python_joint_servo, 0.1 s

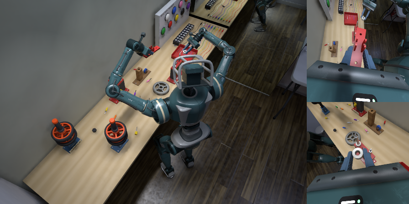R joints 117 56 -119 69 -27 83 -85, 521 -293 306, 0 74 -68, 100 2 1, 31. L joints 130 46 -80 94 131 -79 173, 406 96 542, 25 -66 -71, -94 -34 -1, 32. Torso joints 371. Base. Camera -627 574 1521, 53 -25 -81, -45 -89 -1
right.servo_j([2.046, 0.972, -2.085, 1.201, -0.464, 1.453, -1.486])
right.gripper.move(0.031)
left.servo_j([2.264, 0.810, -1.399, 1.648, 2.289, -1.377, 3.012])
left.gripper.move(0.032)
torso.move(0.371)
base.move(0.000, 0.000, 0.000)

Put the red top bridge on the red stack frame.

right.servo_j([2.045, 0.971, -2.084, 1.199, -0.464, 1.452, -1.486])
right.gripper.move(0.000)
left.servo_j([2.265, 0.813, -1.397, 1.648, 2.290, -1.375, 3.012])
left.gripper.move(0.000)
